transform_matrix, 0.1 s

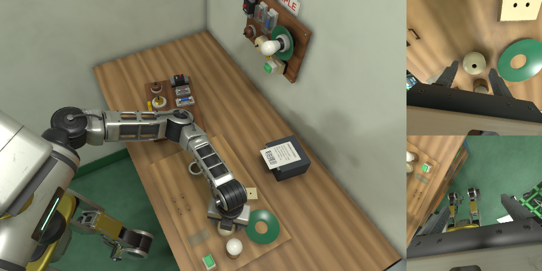R 352 -197 331, 0 0 -100, 0 -100 0, 110. L 495 146 51, 0 0 -100, 100 -2 0, 66. Base. Camera 499 -152 933, -13 55 -82, 98 22 -1
right matrix: 1.000 0.000 0.000 0.352 0.000 -1.000 0.000 -0.197 0.000 0.000 -1.000 0.331; gripper: 0.110
left matrix: 0.016 1.000 -0.001 0.495 1.000 -0.016 -0.001 0.146 -0.001 -0.001 -1.000 0.051; gripper: 0.066
base: 0.000 0.000 0.000

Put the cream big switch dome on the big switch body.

right matrix: 1.000 0.000 0.000 0.352 0.000 -1.000 0.000 -0.196 0.000 0.000 -1.000 0.331
left matrix: 0.015 1.000 -0.002 0.495 1.000 -0.015 -0.001 0.147 -0.001 -0.002 -1.000 0.037
